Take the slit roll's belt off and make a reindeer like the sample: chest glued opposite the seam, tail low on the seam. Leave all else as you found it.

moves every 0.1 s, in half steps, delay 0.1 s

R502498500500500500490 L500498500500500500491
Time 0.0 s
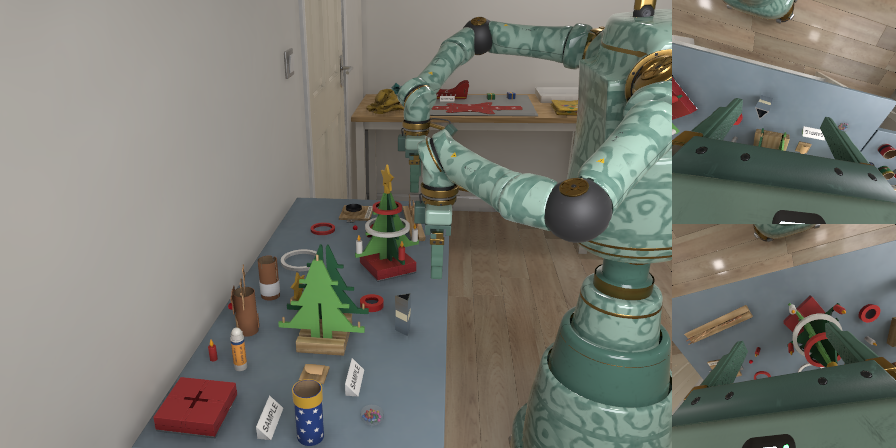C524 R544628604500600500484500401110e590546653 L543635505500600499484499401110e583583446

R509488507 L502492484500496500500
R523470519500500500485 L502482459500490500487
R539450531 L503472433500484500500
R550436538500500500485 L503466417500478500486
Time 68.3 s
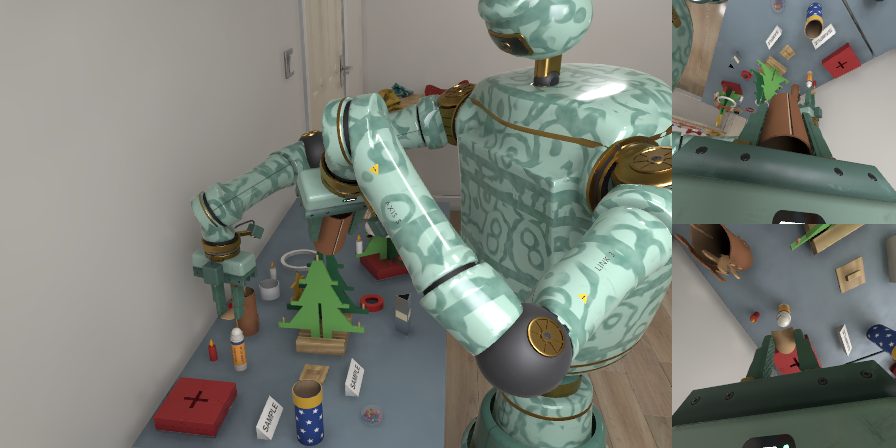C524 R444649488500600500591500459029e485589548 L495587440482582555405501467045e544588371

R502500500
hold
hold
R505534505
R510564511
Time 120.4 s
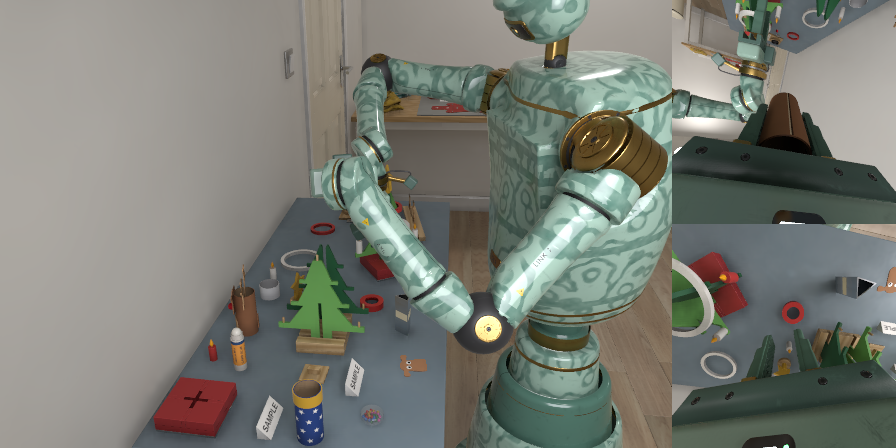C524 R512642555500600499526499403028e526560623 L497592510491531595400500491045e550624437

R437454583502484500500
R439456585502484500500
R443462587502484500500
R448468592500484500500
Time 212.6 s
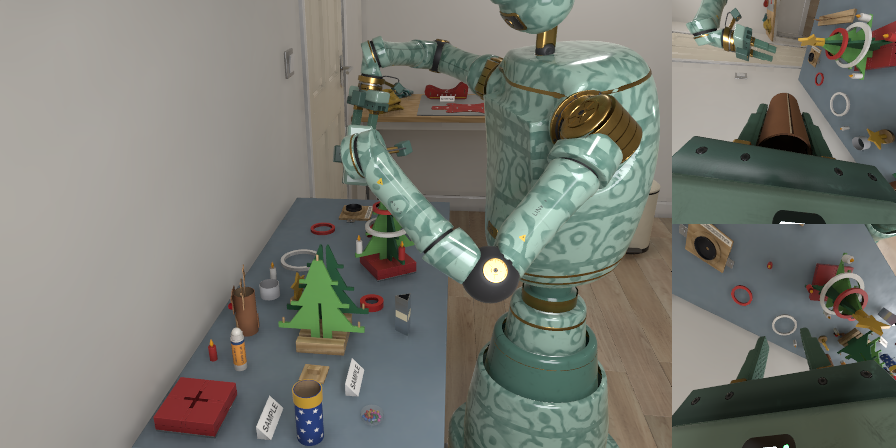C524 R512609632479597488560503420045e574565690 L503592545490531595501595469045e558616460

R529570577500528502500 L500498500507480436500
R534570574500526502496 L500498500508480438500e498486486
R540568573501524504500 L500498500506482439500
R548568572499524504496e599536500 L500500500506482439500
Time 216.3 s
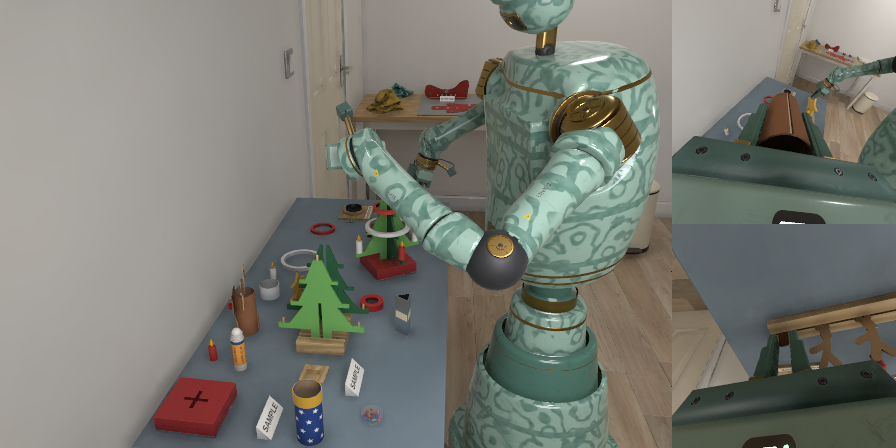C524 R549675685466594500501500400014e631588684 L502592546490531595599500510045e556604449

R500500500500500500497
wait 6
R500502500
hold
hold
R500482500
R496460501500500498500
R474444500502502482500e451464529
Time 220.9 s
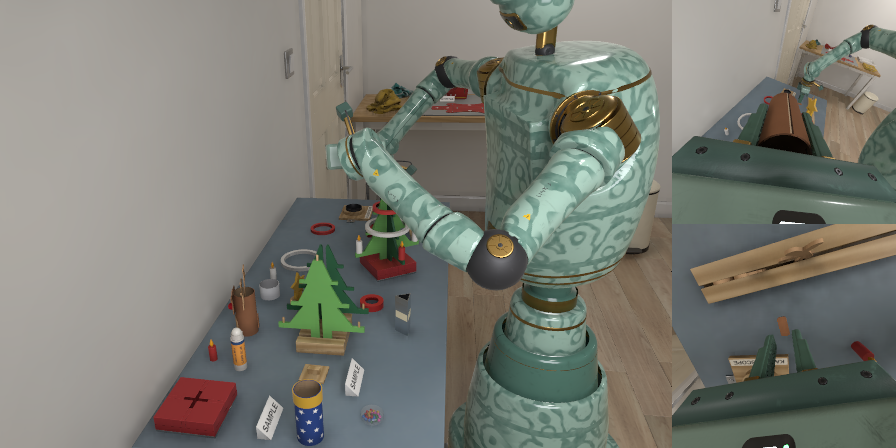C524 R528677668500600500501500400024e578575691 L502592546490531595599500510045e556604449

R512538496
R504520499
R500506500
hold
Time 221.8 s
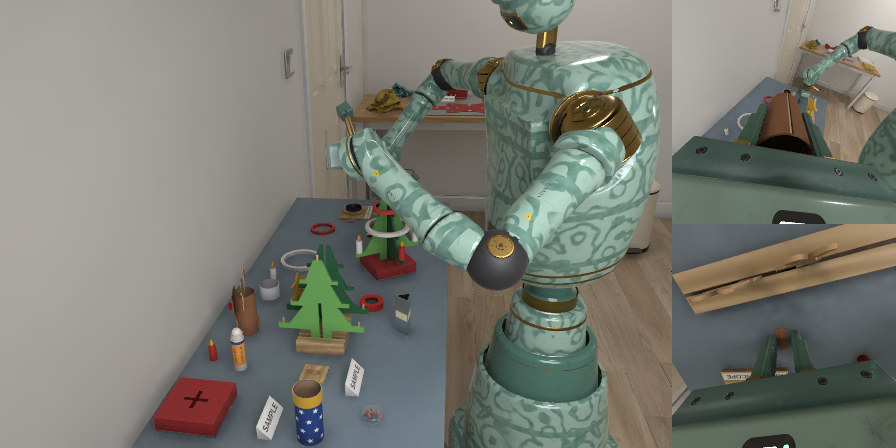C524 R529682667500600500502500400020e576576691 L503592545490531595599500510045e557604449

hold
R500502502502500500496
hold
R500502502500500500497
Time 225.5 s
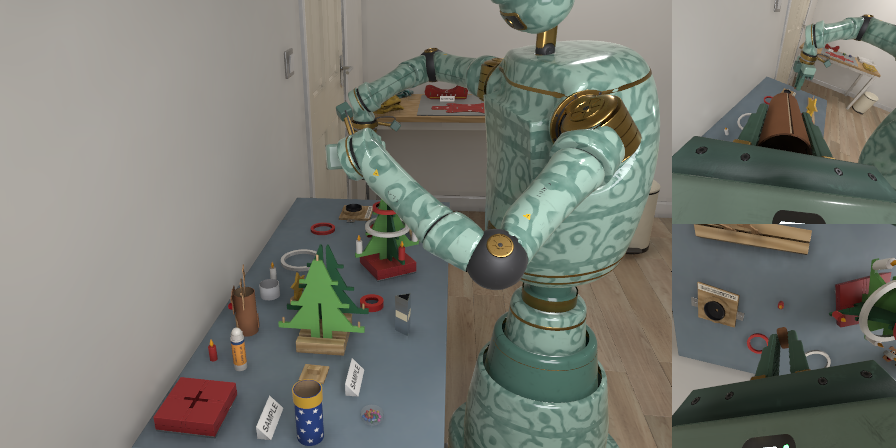C524 R514636638500600500537500407013e565568687 L502592546490531595599500510045e557604449

R500498498 B509508521
B513512533
B517516544
B520519552
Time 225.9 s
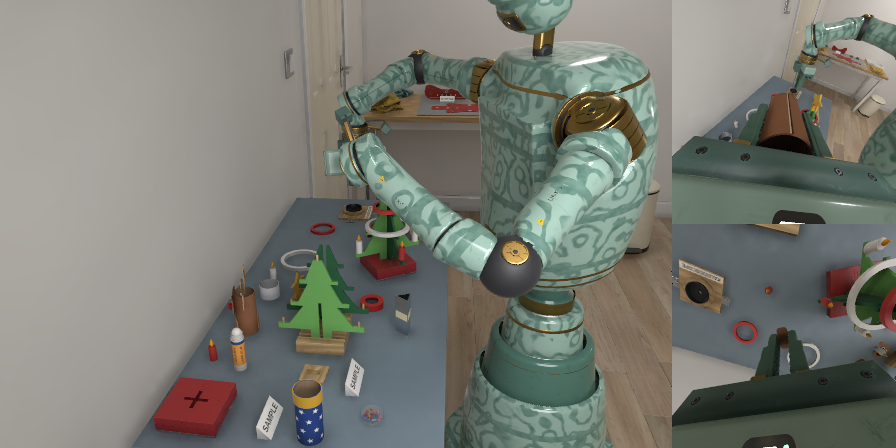C524 R502636623500600500545500411013e549568677 L499592530482531593598500519045e562604439

B523521558
B524523562
B525525565
B525525565
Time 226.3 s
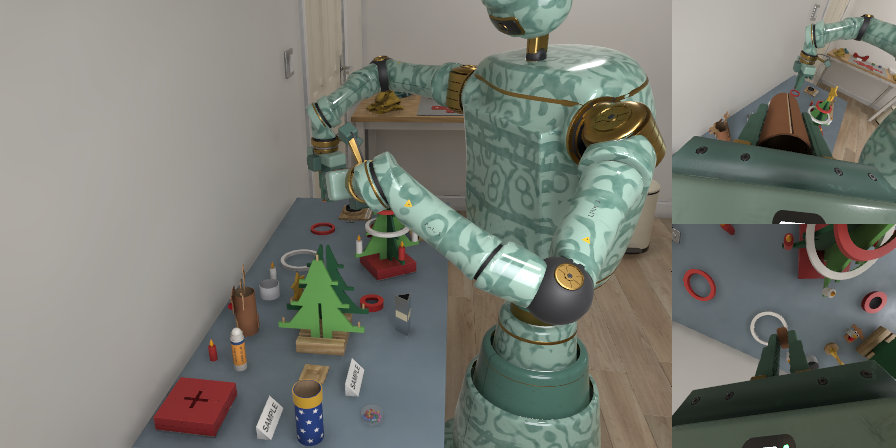C524 R486636595500600500559500419013e528568658 L497592503468531589594500534045e572604424

B525524565
B523522559
B521520554
B518517545
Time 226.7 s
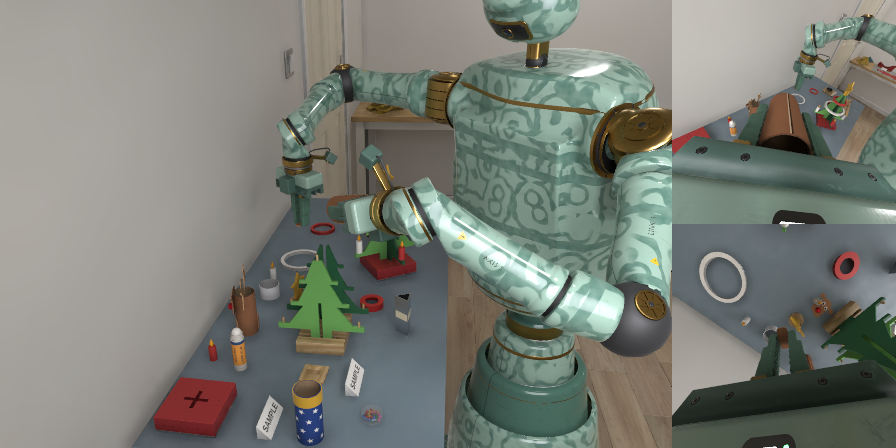C524 R473636559500600500572500431013e502568628 L501592470452531582586500551045e588604407

B514513535
B510509524
B505504513
hold
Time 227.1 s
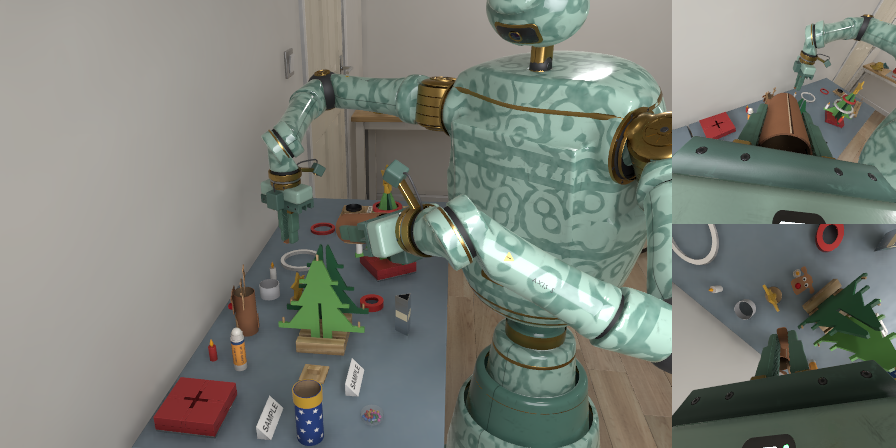C524 R469636538500600500579500438013e488568607 L505592453444531577581500559045e600604397

hold
hold
hold
R499498494
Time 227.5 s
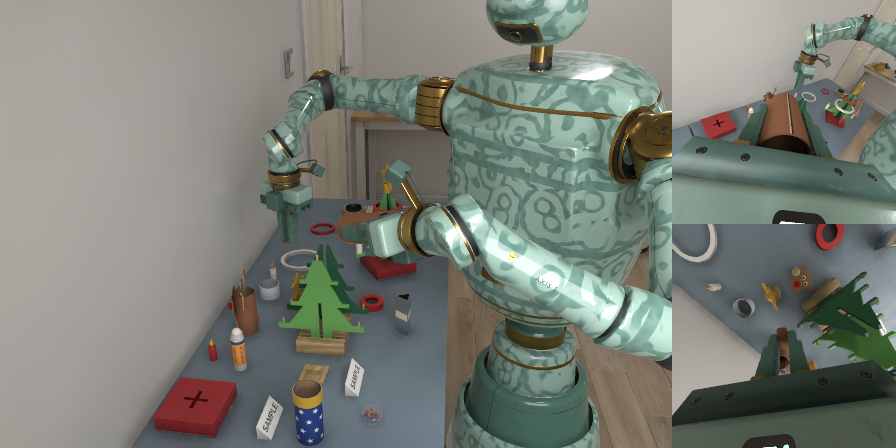C524 R469636539500600500579500438013e489568608 L505592453444531577581500559045e600604397

R488498473500492500500
R475500447500484500500
R463500420500480500500
R456500403500476500500
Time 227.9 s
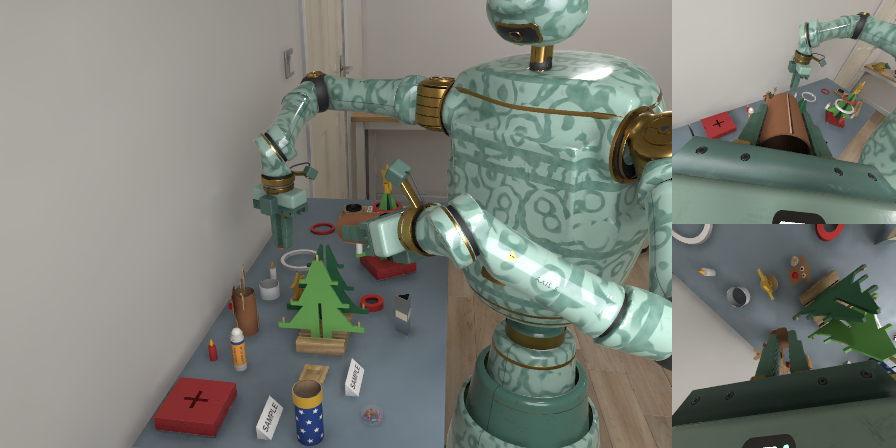C524 R464636529500600500584500446013e482568598 L505592454444531577581500559045e600604397

R452500398500474502500
R452502398498472502500
R454512399498472500500
R454524399498472500500
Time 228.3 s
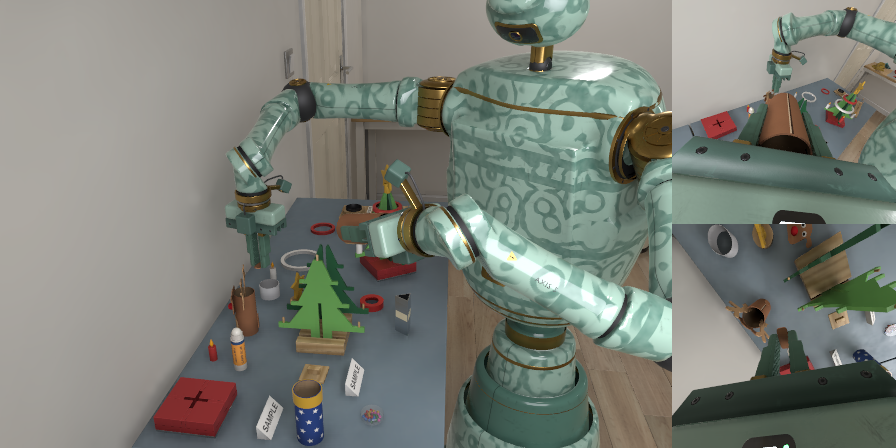C524 R454637507501600501593500464013e475569575 L505592454444531577581500559045e600604397

R457540407498474502500
R460550415498474502500
R471546437498478502500
R480534460498486502500
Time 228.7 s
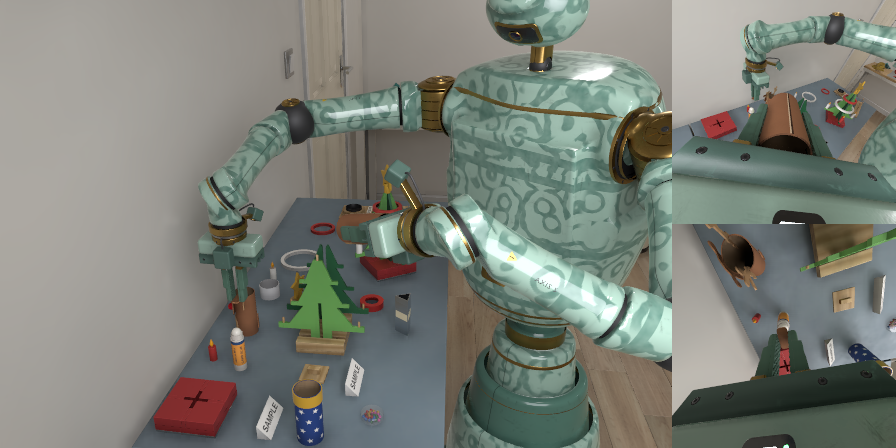C524 R446645491501600500598499479013e474575559 L505592453444531577581500559045e600604397

R489516481498494502500
R497504494500498502500
R500500500
hold
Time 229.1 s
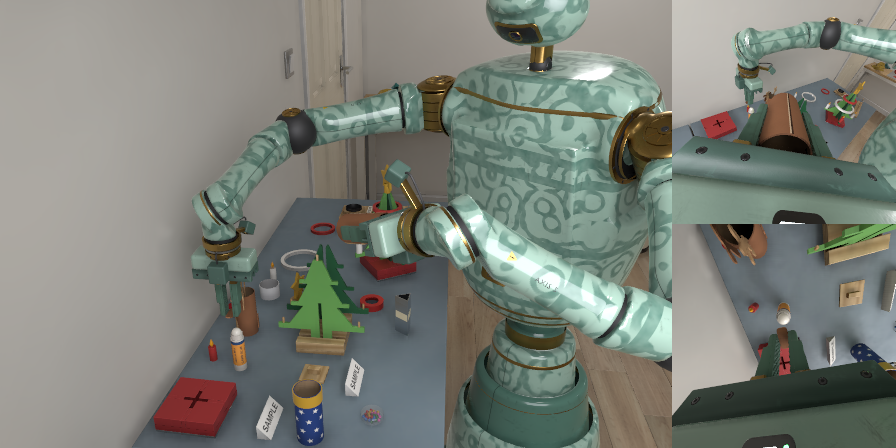C524 R444648487500600500599500484013e474578551 L505592453444531577581500559045e600604397

hold
hold
R503532510e501510504
R506562517e503526506
R504558514e505526503
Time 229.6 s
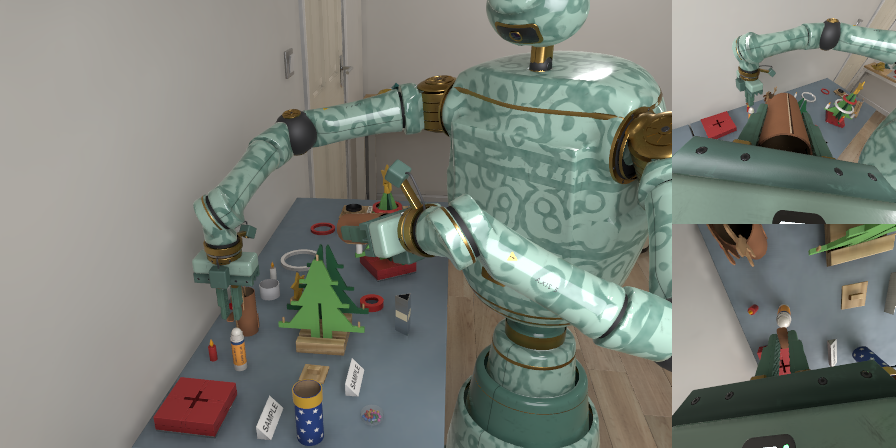C524 R445655489500600500599500484013e475581552 L505592453444531577581500559045e600604397

R501530506
R502510500
hold
hold
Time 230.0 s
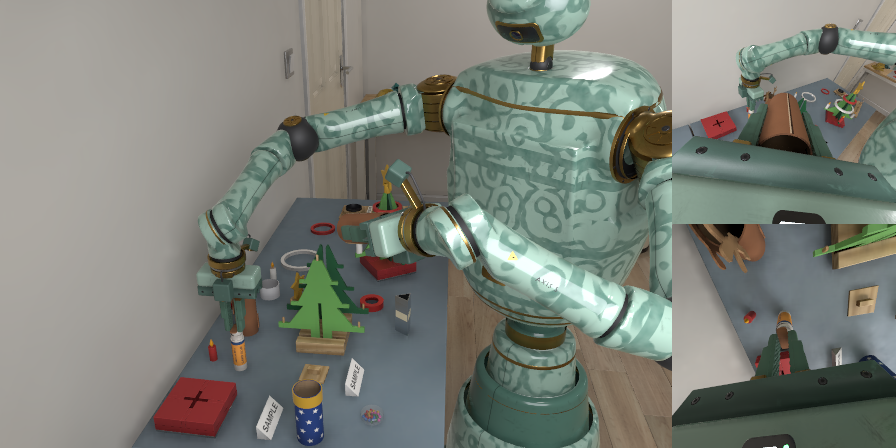C524 R445658489499600500599501484013e475582552 L505592453444531577581500559045e600604397

hold
R502482502
R508456499500498498500
R525428489495490497500
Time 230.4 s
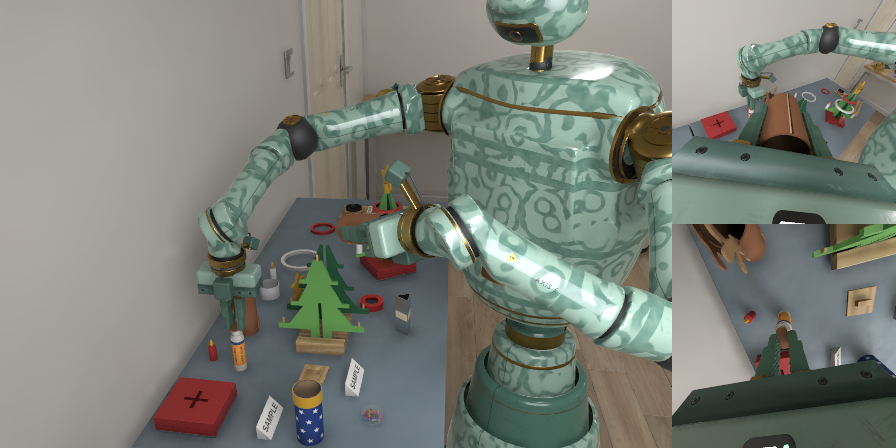C524 R445655489500600500599500484013e475580553 L505592453444531577581500559045e600604397

R545414478493480495500
R559408472491476495500
R563408471491474493500
R565410471489474493500
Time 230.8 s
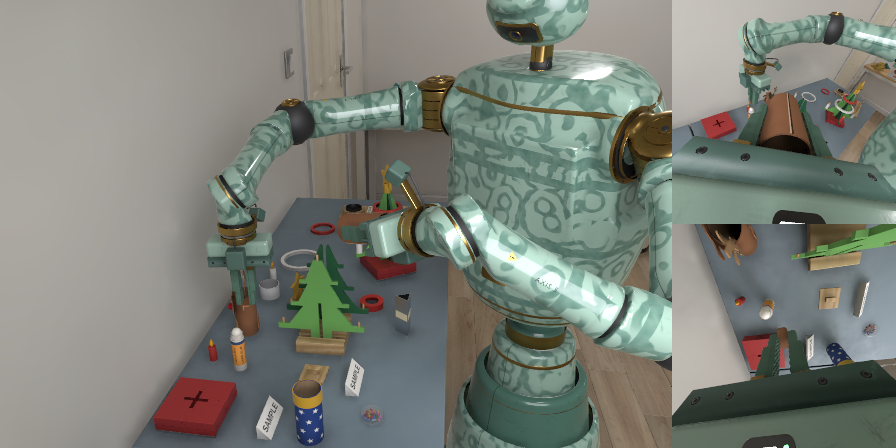C524 R456637484503600494600497500013e474572557 L505592453444531577581500559045e600604397

R565410471489472493500
R565410471489472495500
R563410471489474495500
R563410471489474495500
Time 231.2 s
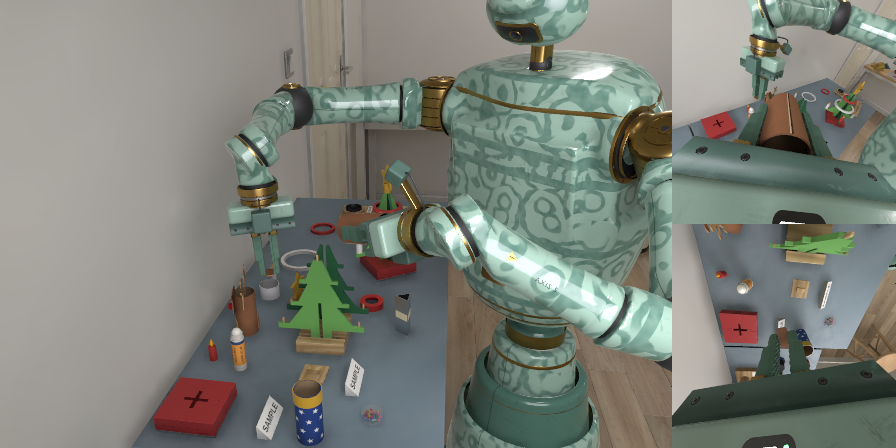C524 R469618478508599487598495520013e474564557 L505592453444531577581500559045e600604397

R565408471489474495500
R565410471487474496500
R563410471487474496500
R561410471488474498500
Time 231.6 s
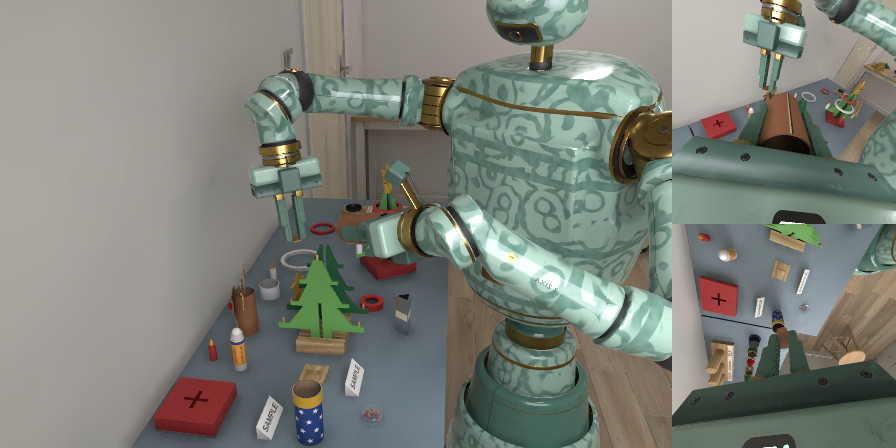C524 R482599472513597481592495538013e475556554 L505592453444531577581500559045e600604397

R563412471488474498500
R564412469488474498500
R564418467488476500500
R559436458490484499500e518462457
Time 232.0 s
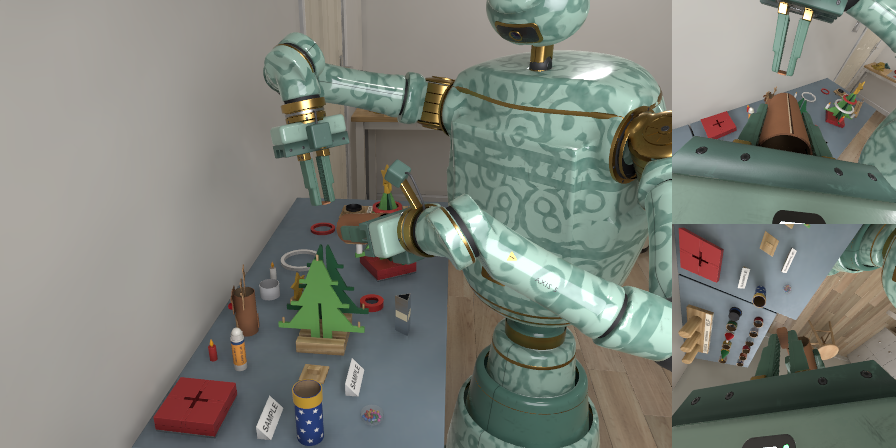C524 R496581466518595475583499555013e477548549 L505592453444531577581500559045e600604397

R553458448494492499500e521466451
R542476452e519478451
R528490466
R512494484
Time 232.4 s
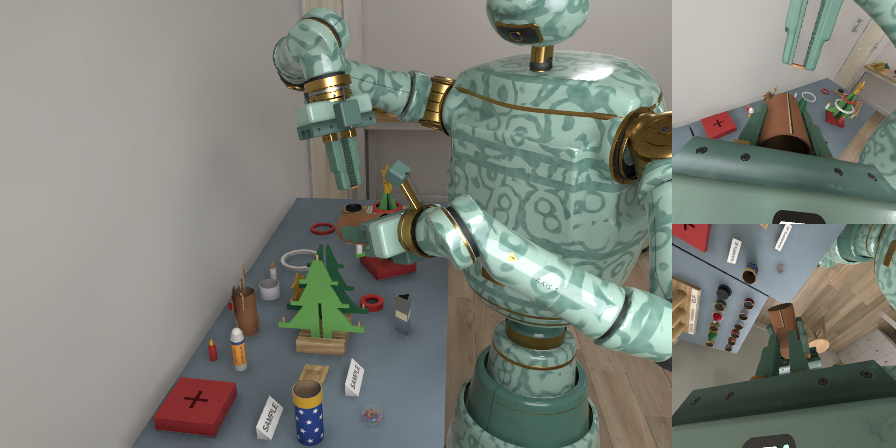C524 R504575456519595474581500558013e481543539 L505592453444531577581500559045e600604397

hold
hold
R500500500
hold
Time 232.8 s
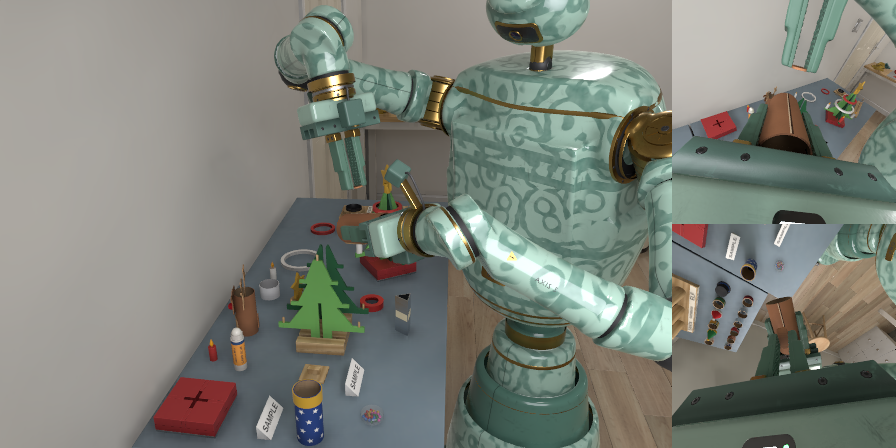C524 R505575456519595474581500558013e481543539 L505592453444531577581500559045e600604397

hold
hold
R501532504
R499562506
R501558504
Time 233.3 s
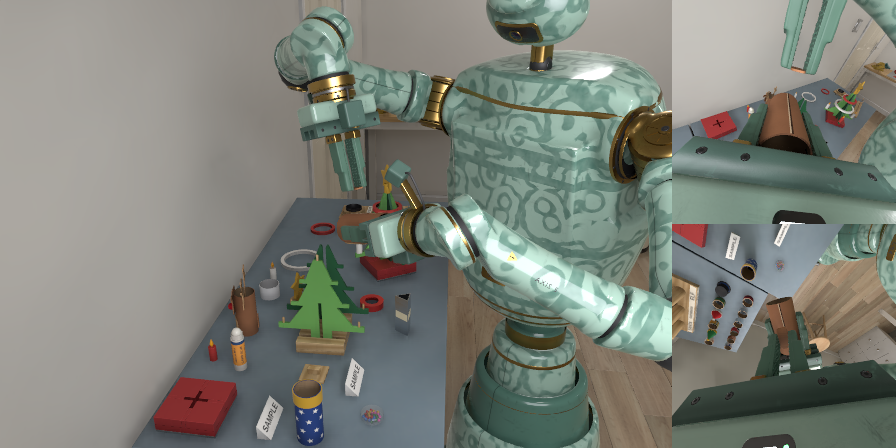C524 R505579456519595474581500558013e480547540 L505592453444531577581500559045e600604397

R502534500
R504512497
hold
hold
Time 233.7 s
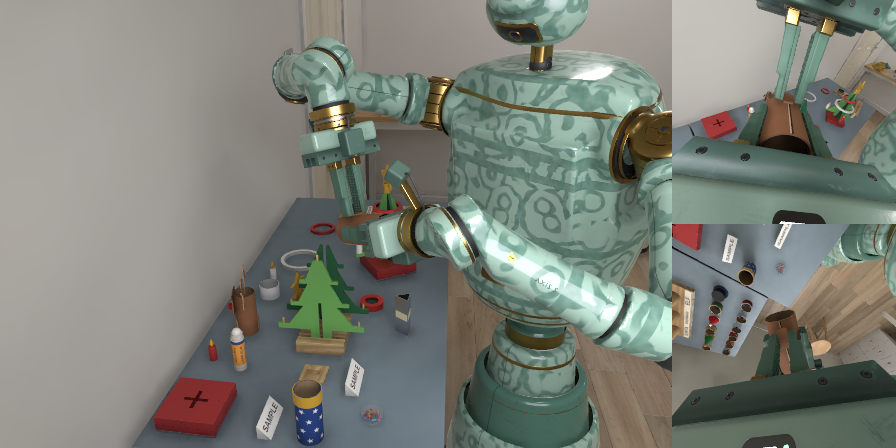C524 R505585456519595473581500558013e479549540 L505592453444531577581500559045e600604397

hold
R502502500500498500510
R502502500500498500507
R502500500500500500500
hold
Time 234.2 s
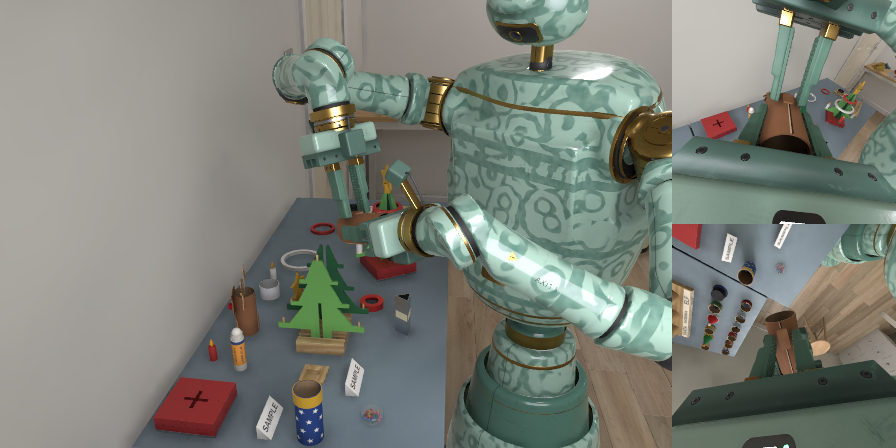C524 R505586456519594474581500559021e479550539 L505592453444531577581500559045e600604397

R502494502
R501488504
R499486504
hold
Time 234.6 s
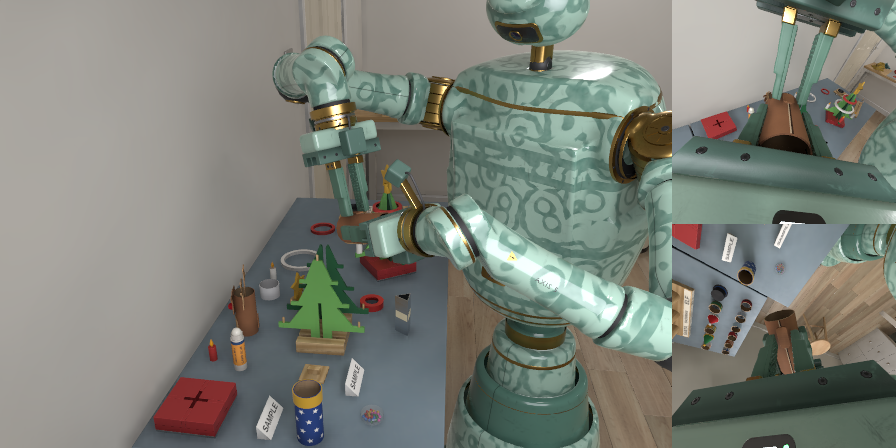C524 R505584456519594473581500558020e479549540 L505592453444531577581500559045e600604397

hold
hold
R502500502500500500496
hold
hold
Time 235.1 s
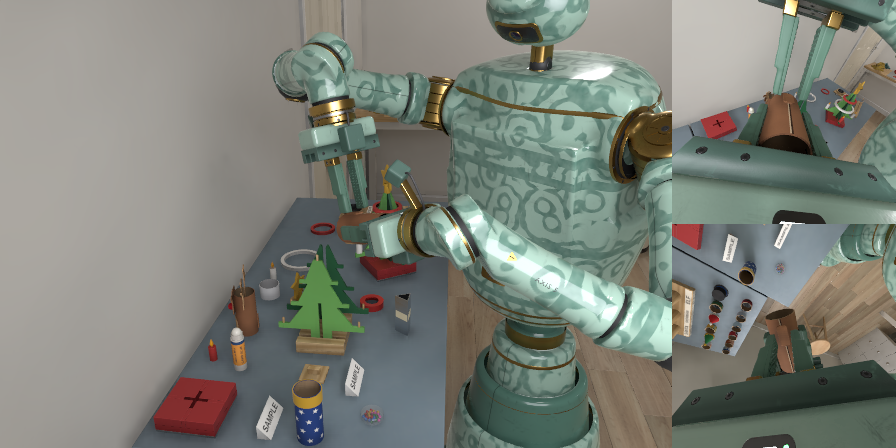C524 R505584456519594473581500558020e479549540 L505592453444531577581500559045e600604397

R500498500500500500496
hold
R502498500500500500497
hold
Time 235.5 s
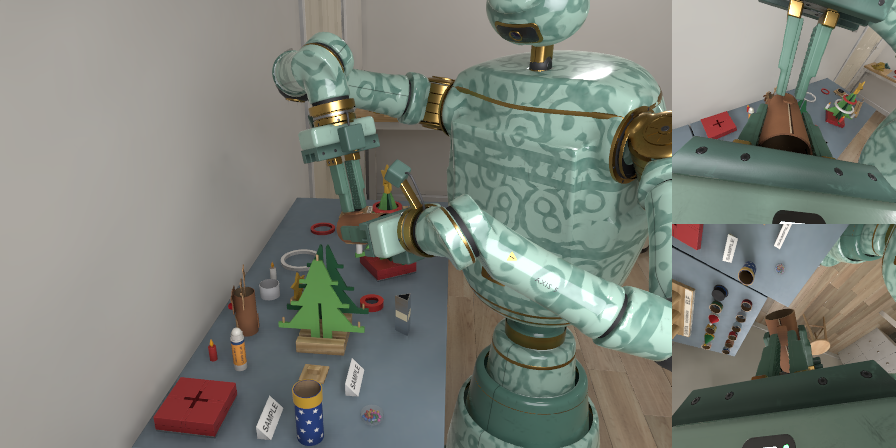C524 R505584456519595474581500558009e479549540 L505592453444531577581500559045e600604397

R500500502500500500497
R500500502
R500500502500500500497
R502500500
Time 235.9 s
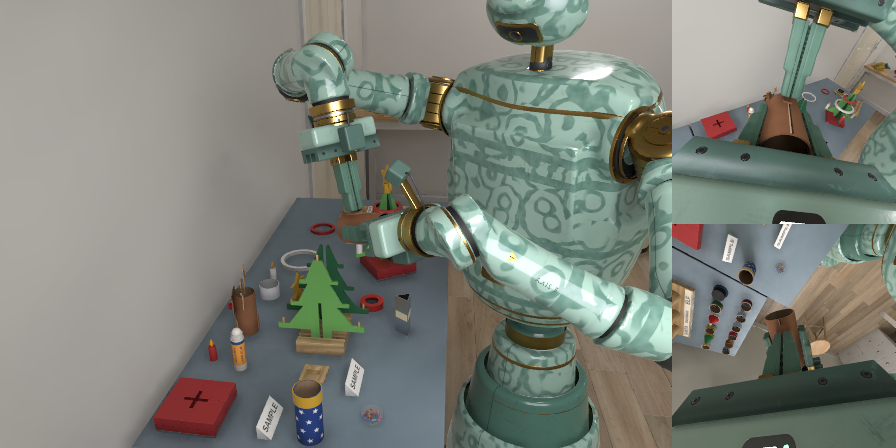C524 R505584456519595474581500558000e479549540 L505592453444531577581500559045e600604397

R502504500
R502508498
R502508498
R502506498
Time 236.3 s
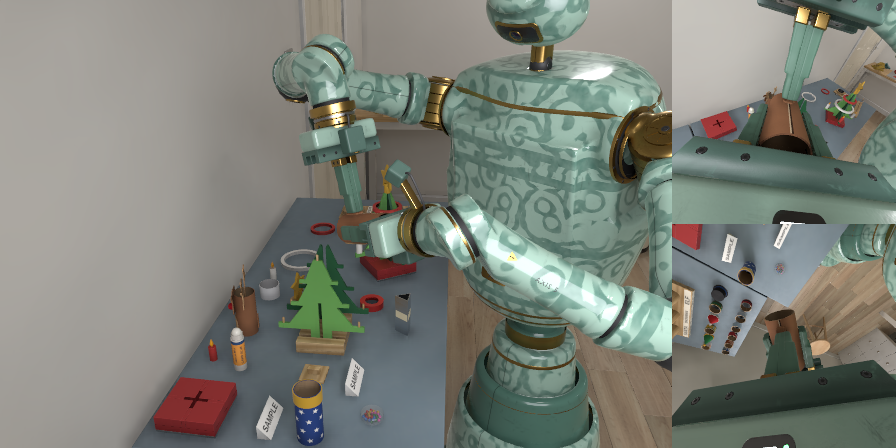C524 R505585456519594474581500558000e479549540 L505592453444531577581500559045e600604397

hold
R502504500
hold
hold
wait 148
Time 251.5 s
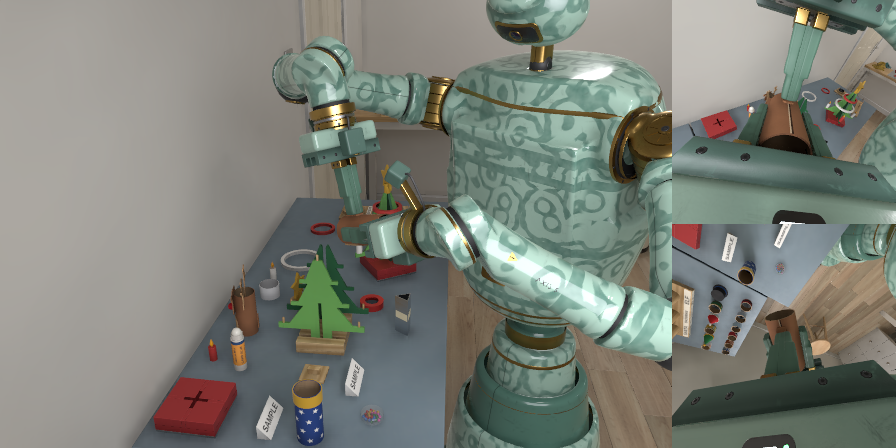C524 R505585456519594473581500558000e479549539 L505592453444532577581500559045e600604397

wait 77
R497480508
R490456517500500500510
R483448535502506500506
R477460554504512499500
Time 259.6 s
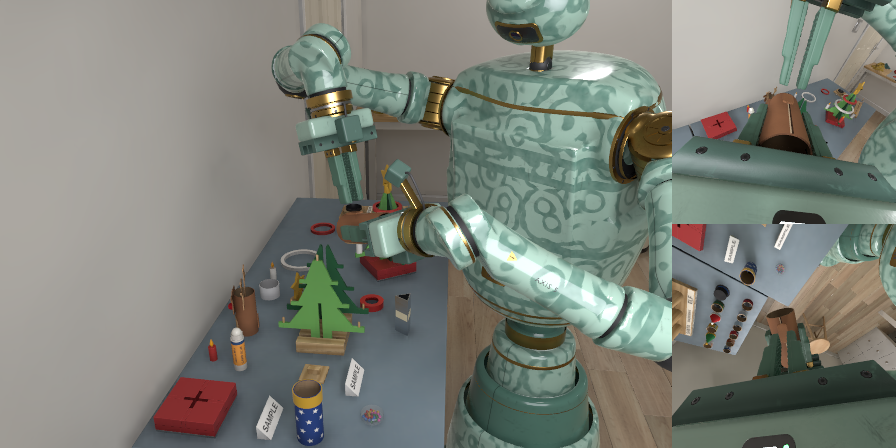C524 R503579459519595474582499557003e479546543 L505591453444531577581500559045e600604397

R472488578508520499507
R471518595510526499514 L500500502498500502500
R470536603512528498500 L500500502490506514500
R470540603512528500506 L502500500479510527500
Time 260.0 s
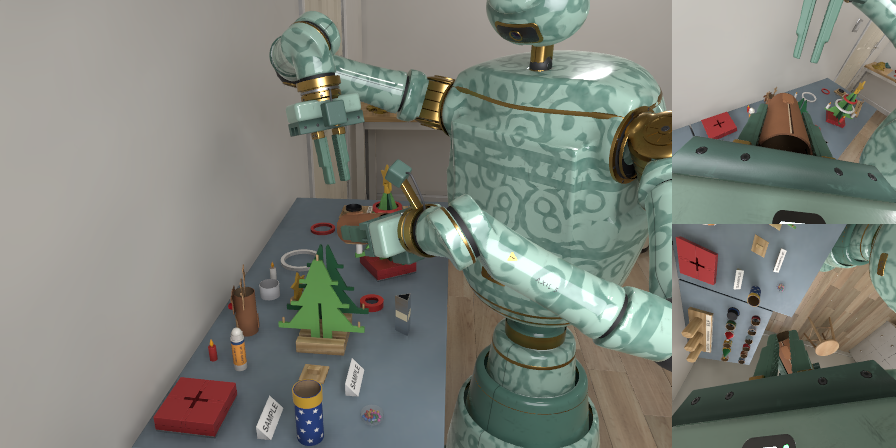C524 R497580477515596476591496542016e477545560 L505592454444531577582505557045e600604397

R473542601512530500500 L502500500471516538500
R475546600510530499506 L502498500466518547500
R477550598510528499500 L502498500464520549500
R479556598510528501507 L502500500463520552500
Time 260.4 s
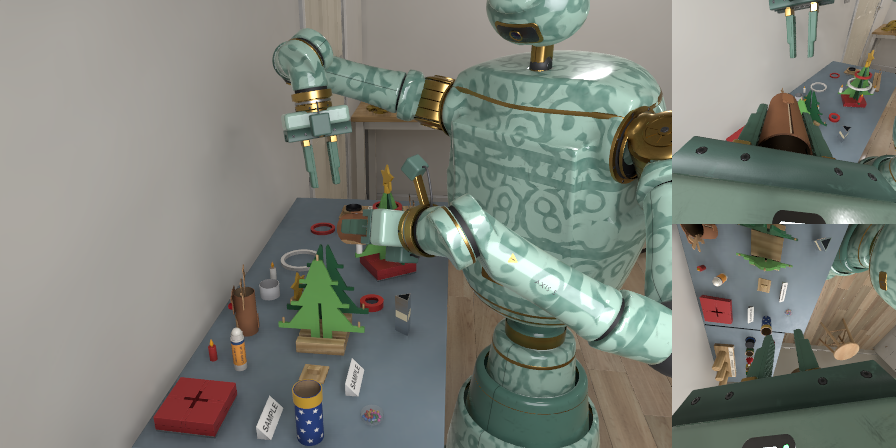C524 R492588495512597479597494524028e477548575 L505592453444531577582537544045e599606399

R481556596510528501500 L500498500463520552500
R483558595510528501506 L502498500465520551500e490522517
R483558597510530503500 L502500500463520552500
R483558595508528503506 L502500502462518550500
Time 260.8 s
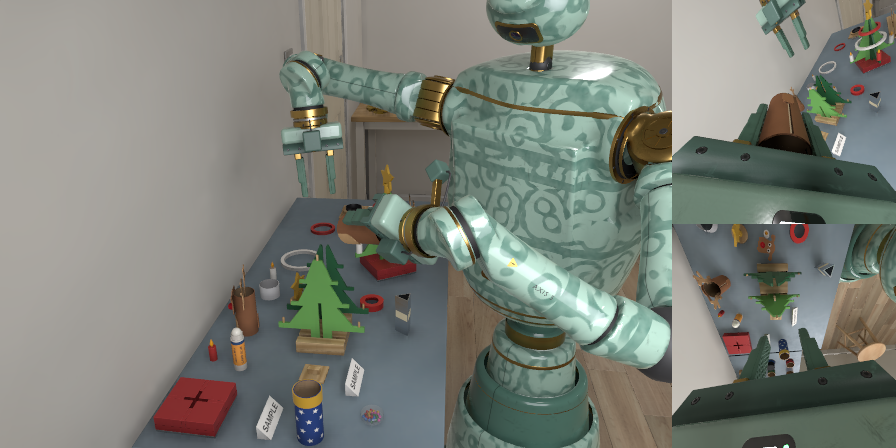C524 R487602518507599484600493501041e484558598 L505592453444531577562577514045e598611403

R484560591508528501500 L502498500463520552500
R485566585510528501505 L502498500463520552500
R492572572510528503500 L500500500464520549500e490518517
R498580559508528503505 L502500500462520550500
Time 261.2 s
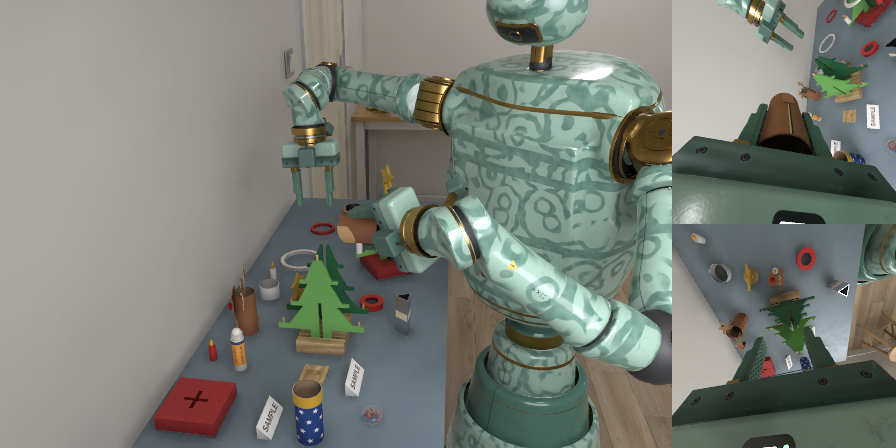C524 R484616535503599489598495480052e493565613 L506592453444531577530594484045e596614406

R504590544506528503500 L502500500463520552500
R510596531506526503505 L502500500463520552500
R513600520506526503500 L500498498465520551500e489516520
R514600512505526503500 L502498498462520550500
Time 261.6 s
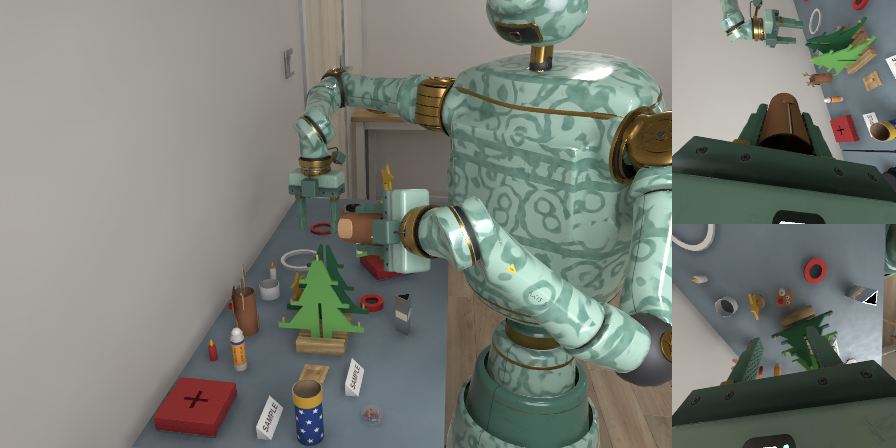C524 R486636542500600494592498461062e496570617 L506592453444530577490590457045e594618409

R513600508503520504500 L502500500462520550500
R513600506503514504500 L502500500463520552500
R510594501e476516471 L502500500465520551500e489516522
R508586497500502500503 L502500500463518552500
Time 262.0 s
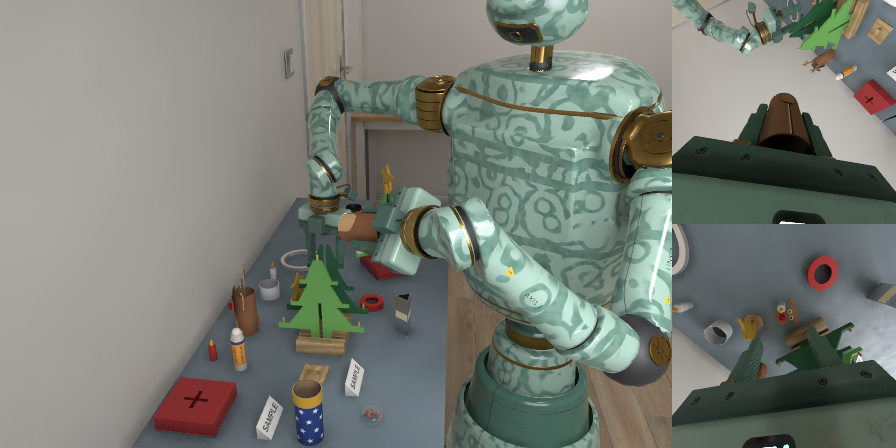C524 R488657543498600496587500451062e492574612 L506592453445531577453565441045e593620413

R506566497 L500498500463520552500
R506544499 L500498500463520552500
R502520500 L502498500464520549500e489510520
L504500499464518549500
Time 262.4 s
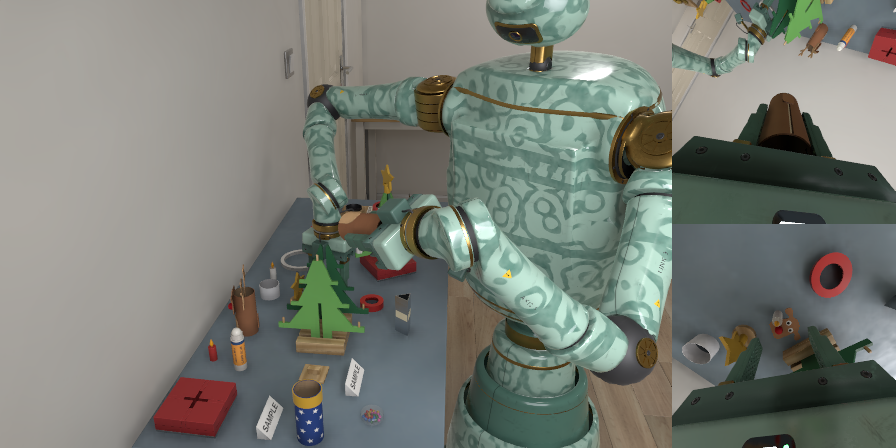C524 R489668543498600496587500450065e489577608 L506592452445531577426526437045e590622416

R500500500 L502500500471514538500
L500500500481510527500
L500498500490506514500
hold
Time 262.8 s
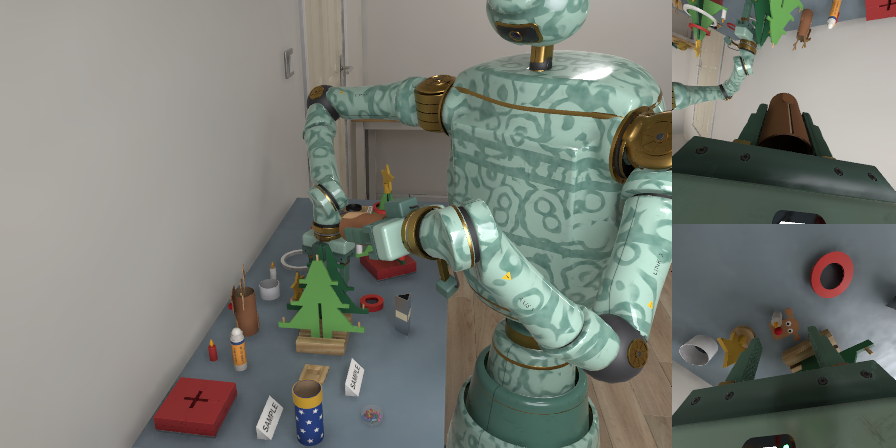C524 R489668543498600496587500450065e489577608 L506592452445530578419501442045e590623418

hold
hold
R497520496500500502497
R495544491
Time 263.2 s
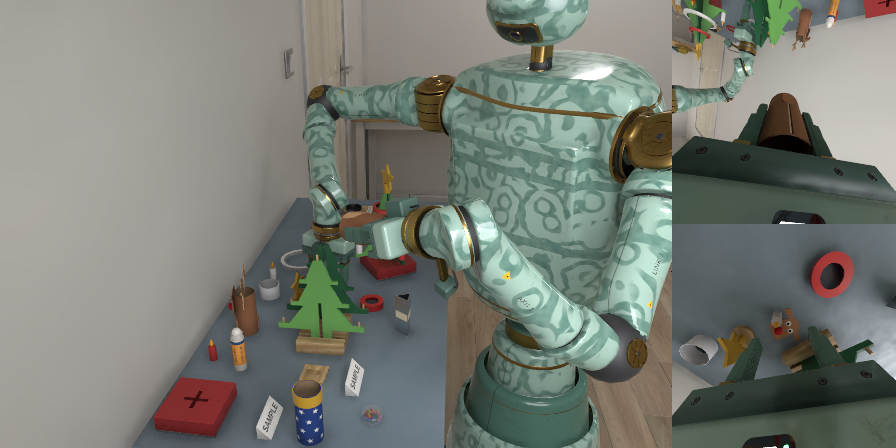C524 R489669542497600496587500450062e489577607 L506592452445531577419500442045e589623418

R497556490
R497552494
R500542500
R502528502
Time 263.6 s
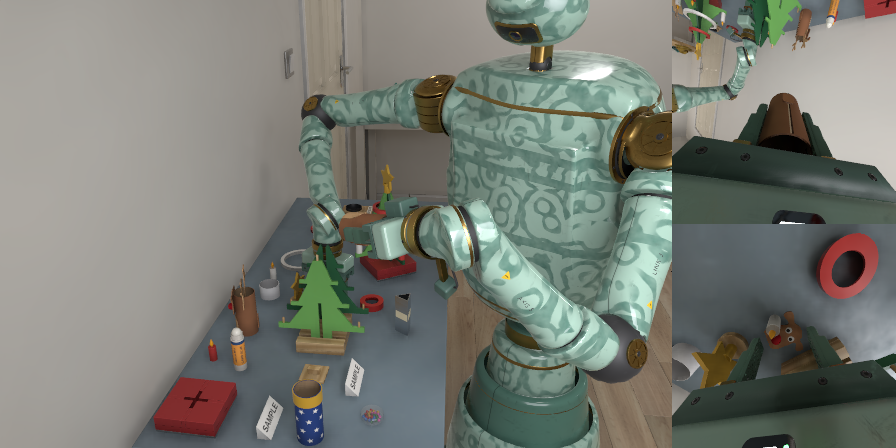C524 R488680541497600496587501450062e486582601 L506592452445531577419500442045e589623418

R502514500
hold
hold
R500502500
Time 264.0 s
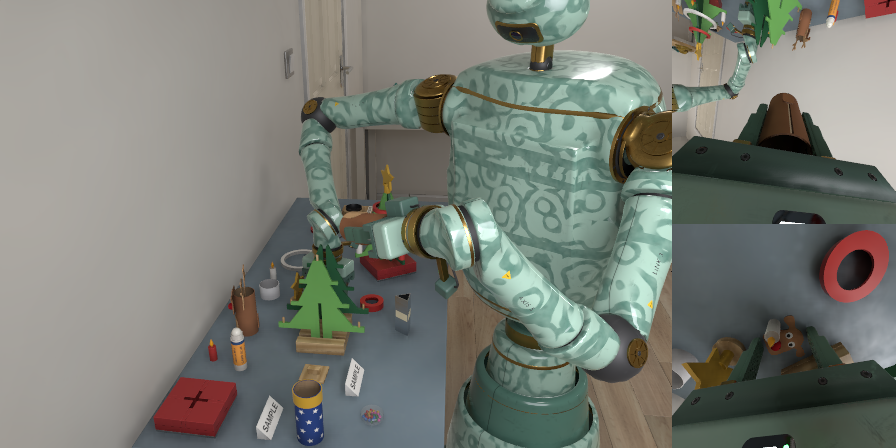C524 R488681541498600496587500450062e486583601 L506592452445531577419500442045e589623418

R500500500500500500496
hold
R500500500500500502496
hold
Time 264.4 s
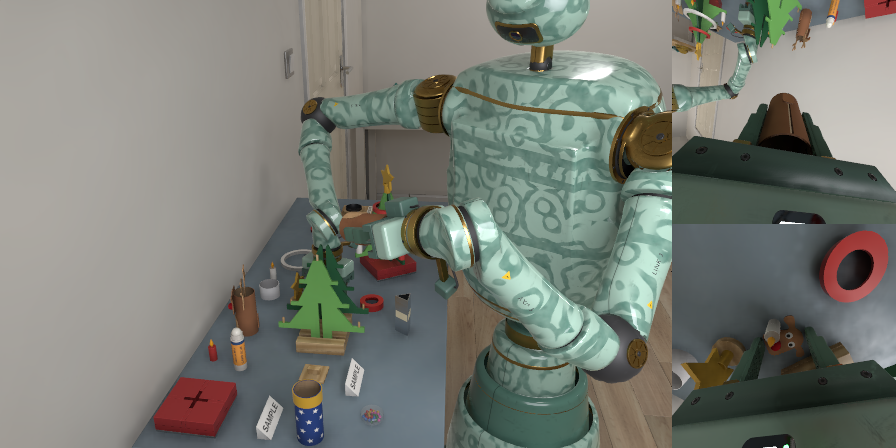C524 R488681541498600496587500451054e486583601 L506592452445531577419500442045e589623418

R500500500500500502496
hold
R500500500500500500496
hold
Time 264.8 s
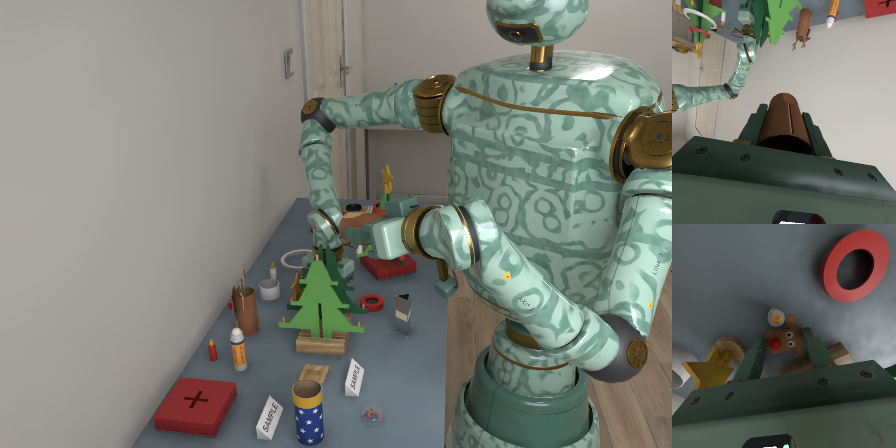C524 R488681541497600496587500451051e485583601 L506592452445531577419500442045e589623418

hold
hold
hold
hold
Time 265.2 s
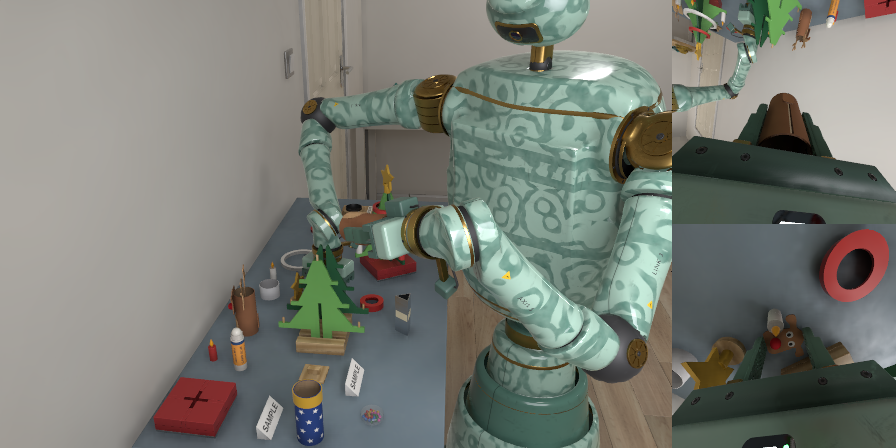C524 R488681541497600496587500451051e485583601 L506592452445531577419500442045e589623418

hold
hold
hold
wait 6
R500484498
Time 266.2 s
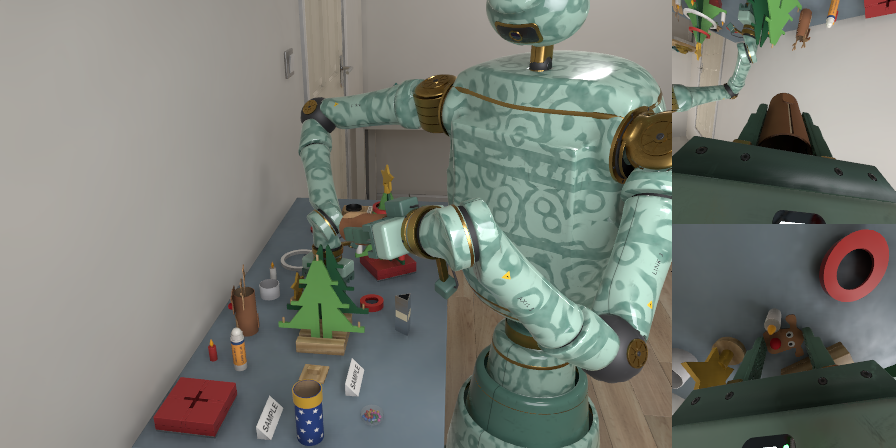C524 R488681541497600496587500451051e485583601 L506592452445531577419500442045e589623418

R498466498
R497448496
R500436498
R501430506
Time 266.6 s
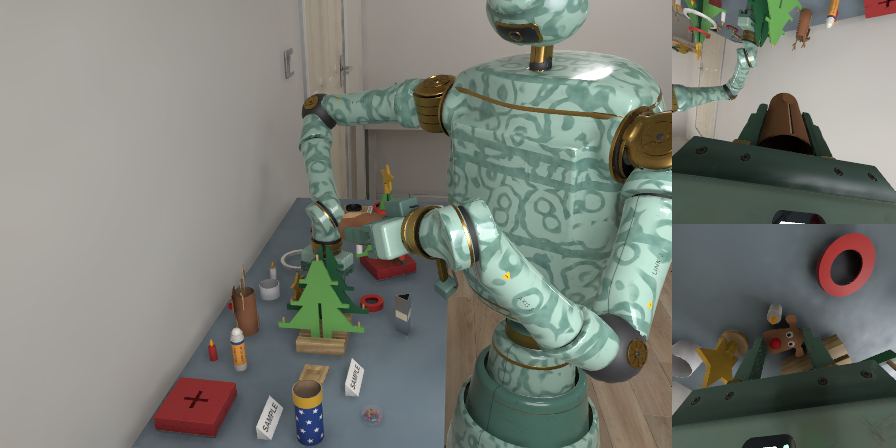C524 R487675541497600496587500451051e486580603 L506592452445531577419500442045e589623418

R501432522
R501456552
R503482578
R499500593
